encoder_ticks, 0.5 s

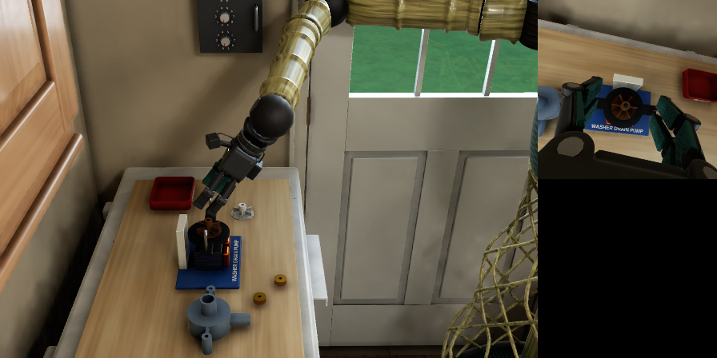R joints 87 44 80 100 -128 -75 -88, 876 -197 1051, 51 -24 -83, -44 -90 -1, 80. Torso joints 803. Base. Camera 1139 868 1738, -30 -81 -51, -94 35 0
3042,2546,2963,3186,590,1191,1043,80,803,0,0,2048

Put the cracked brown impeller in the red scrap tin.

3038,2552,2966,3188,587,1190,1040,80,805,0,0,2048
